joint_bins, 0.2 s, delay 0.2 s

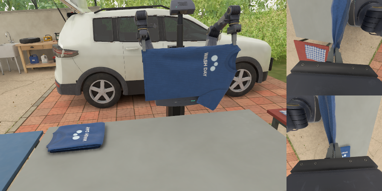R joints 7 -28 11 86 -15 107 -96, 222 -316 511, 24 1 -97, 97 1 24, 4. L joints 1 -27 8 86 -18 107 -94, 225 323 512, 25 0 -97, -97 0 -25, 4. Torso joints 530. Base. Camera 1630 -439 747, -92 7 -38, 9 99 -5

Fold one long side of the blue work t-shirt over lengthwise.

127 124 125 143 126 119 128 0 127 124 124 143 128 120 128 0 128 128 128 128
